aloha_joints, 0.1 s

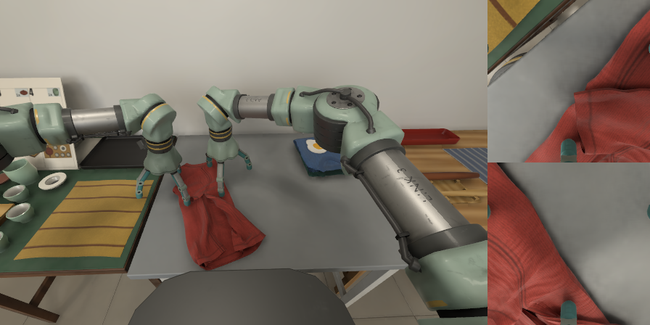R joints 99 -1 -107 64 -106 96 -17, 564 41 31, 3 -5 -100, -63 -77 2, 140, tips 0 -78 146, 68 39 146, -67 39 146. L joints 100 37 -104 98 -118 105 19, 507 213 33, -4 10 -99, 99 -13 -5, 142, tips 0 80 146, 69 -40 147, -69 -40 147. Torso joints 242. Base. Camera 111 -1 485, 74 -2 -67, -3 -100 0
[1.743, 0.638, -1.822, 1.715, -2.055, 1.829, 0.340, 1.00, 0.000, 0.080, 0.146, 0.069, -0.040, 0.147, -0.069, -0.040, 0.147, 1.729, -0.022, -1.866, 1.122, -1.852, 1.679, -0.289, 0.98, 0.000, -0.078, 0.146, 0.068, 0.039, 0.146, -0.067, 0.039, 0.146, 0.242, 0.000, 0.000, 0.000]

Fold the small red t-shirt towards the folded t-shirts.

[1.732, 0.638, -1.822, 1.717, -2.061, 1.819, 0.347, 1.00, 0.000, 0.079, 0.147, 0.069, -0.040, 0.147, -0.069, -0.040, 0.147, 1.720, -0.021, -1.867, 1.128, -1.856, 1.670, -0.280, 0.98, 0.000, -0.077, 0.146, 0.068, 0.039, 0.146, -0.067, 0.038, 0.146, 0.242, 0.000, 0.000, 0.000]
